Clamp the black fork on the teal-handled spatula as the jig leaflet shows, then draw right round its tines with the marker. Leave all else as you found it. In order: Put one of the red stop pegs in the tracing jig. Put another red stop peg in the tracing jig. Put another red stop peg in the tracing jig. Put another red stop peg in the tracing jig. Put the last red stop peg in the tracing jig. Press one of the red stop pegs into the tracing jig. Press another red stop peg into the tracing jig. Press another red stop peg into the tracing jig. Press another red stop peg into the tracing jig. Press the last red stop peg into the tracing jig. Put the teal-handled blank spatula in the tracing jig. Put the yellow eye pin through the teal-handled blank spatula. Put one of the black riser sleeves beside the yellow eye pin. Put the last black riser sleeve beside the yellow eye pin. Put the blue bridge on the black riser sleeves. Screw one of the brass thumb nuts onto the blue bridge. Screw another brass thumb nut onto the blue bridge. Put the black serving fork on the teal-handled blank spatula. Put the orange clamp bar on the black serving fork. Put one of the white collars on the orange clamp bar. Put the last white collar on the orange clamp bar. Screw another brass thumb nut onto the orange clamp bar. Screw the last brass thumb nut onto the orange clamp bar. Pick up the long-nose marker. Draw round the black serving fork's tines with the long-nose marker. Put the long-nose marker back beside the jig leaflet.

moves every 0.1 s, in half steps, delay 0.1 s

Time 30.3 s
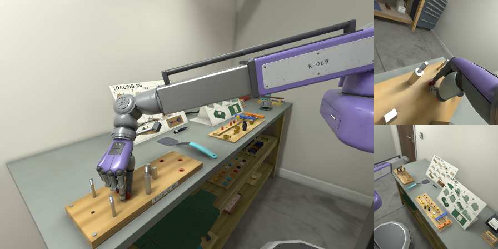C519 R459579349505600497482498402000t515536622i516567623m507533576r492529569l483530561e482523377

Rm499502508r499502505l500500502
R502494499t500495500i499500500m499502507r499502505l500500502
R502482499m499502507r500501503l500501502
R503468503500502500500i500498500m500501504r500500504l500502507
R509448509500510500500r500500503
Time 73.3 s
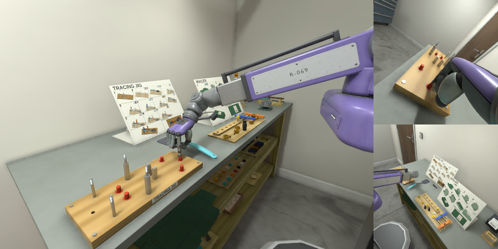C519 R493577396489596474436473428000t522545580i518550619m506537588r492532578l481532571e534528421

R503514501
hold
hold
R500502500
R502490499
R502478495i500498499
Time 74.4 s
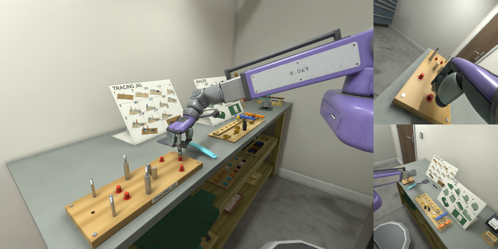C519 R494573389489596474437473428000t522545580i518550619m506537588r492532578l481532571e535524414

R506510460
R503520483
R501522497
R501520502
R503518501
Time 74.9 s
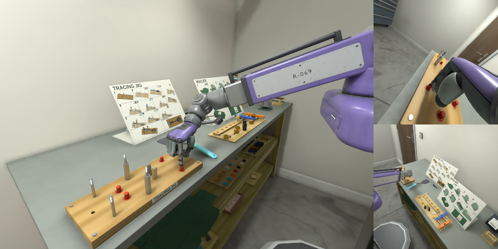C519 R494576379489596474437473428000t522545580i518550619m506537587r492532578l481532571e536527406

R503518501
hold
R501514502i500499500
R501514502
hold
R501512502
R501500502
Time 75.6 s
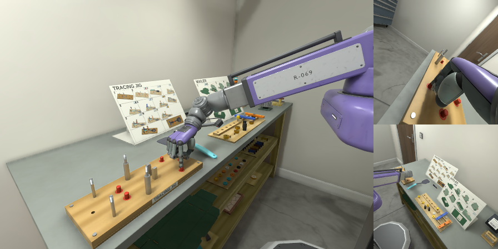C519 R494578380488596473436472428000t522545580i518550619m506537587r492532578l481532571e536528407

R499486503
R492474508i500498499
R481466517
R458476538i500501500
R436488557i500500501
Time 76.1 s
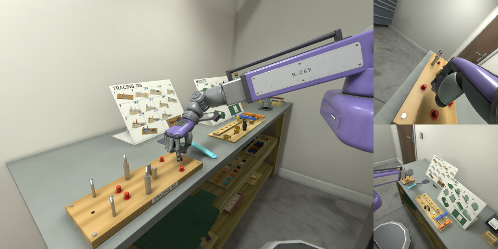C519 R491573382489596474437473428000t522545580i518549619m506537588r492532578l481532571e535524408

R429498562i500501501
R437502554
R460514533
R483524516
R498526505
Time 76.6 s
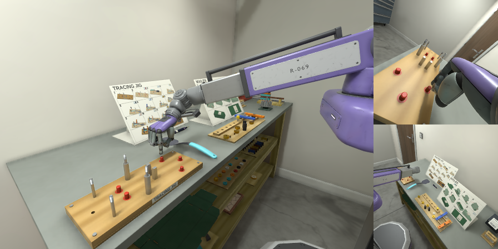C519 R476574395489596473437473428000t522545580i518550619m506537587r492532578l481532571e518526420

R503520501
R503516501
R503516501
R503514501
R503514501i500499500
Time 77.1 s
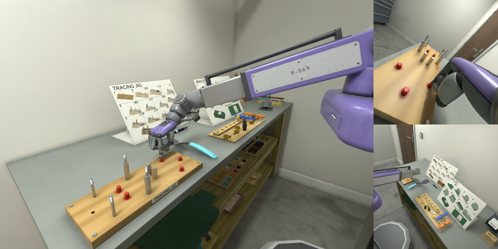C519 R476578395489596473437472428000t522545580i518550619m506537587r492532578l481532571e518530421

hold
hold
R502500499
R502486499
R500466491i500498499
R498446477
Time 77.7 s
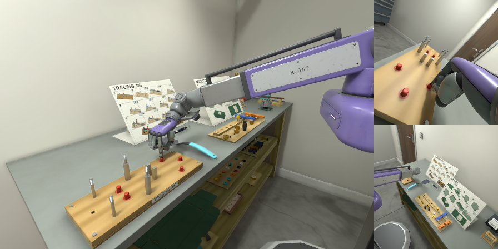C519 R476576395489596474436473428000t522545580i518550619m506537587r492532578l481532571e518528421

R491438454i500501500
R479442433i500500501
R462466414i500501501
R449488404
R439494402
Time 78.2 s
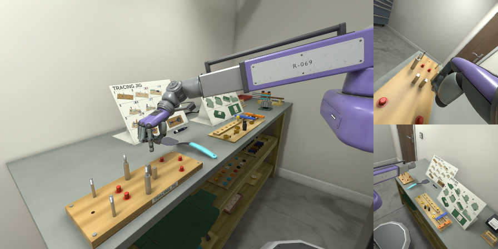C519 R470564378489596474436473427000t522545580i518550619m506537587r492532578l481532571e514517409

R436486404
R441472421
R450466441
R463490462
R474522476
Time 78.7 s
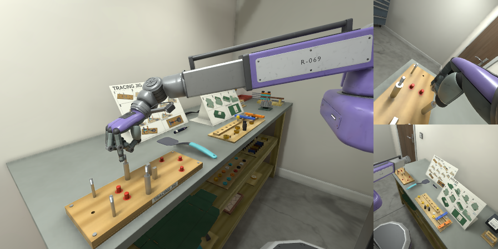C519 R454559357489596474437473427000t522545580i518550619m506537587r492532578l481532571e500514390

R486558489
R493576494
R499568498
R503548501
R503528501
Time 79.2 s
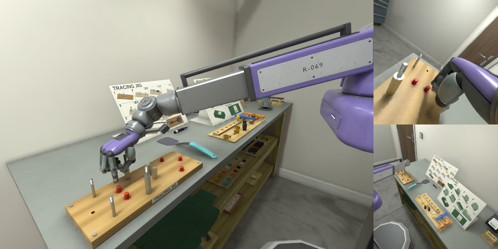C519 R451575355489596474437473428000t522545580i518550619m506537587r492532578l481532571e495526387

R503518501
R503514501
R503514503
R503514503
R503514501i500499500
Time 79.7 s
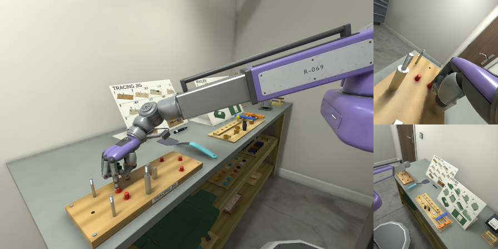C519 R451578355488596473436472428000t522545580i518550620m506537587r492532578l481532571e495530388

hold
hold
R503502501
R503490501i500498499
R507482495
R517474488
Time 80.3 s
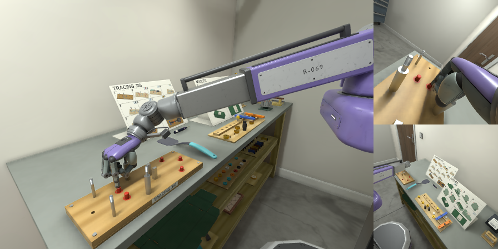C519 R451577355489596474436473428000t522545580i518549619m506537587r492532578l481532571e495529387

R532478477
R541490469i500501501
R532506473
R518516486
R507518497
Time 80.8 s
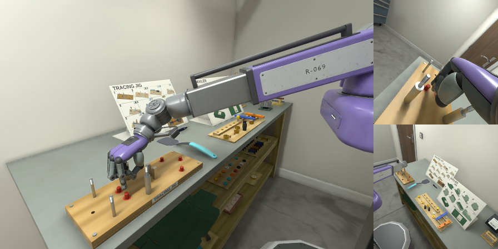C519 R458575348489596474436473428000t522545580i518550619m506537587r492532578l481532571e502527382

R503516501
R501516502
R503516503
R503514503
hold
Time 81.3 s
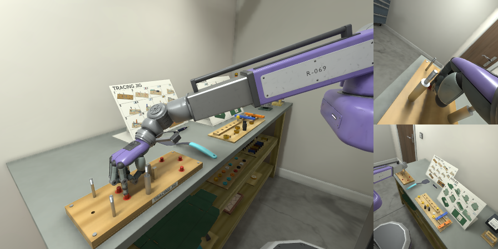C519 R459578348489596473437472428000t522545580i518551620m506537587r492532578l481532571e503530382

hold
R501518502
R500520504
Ri500498499
hold
Ri500497499
hold
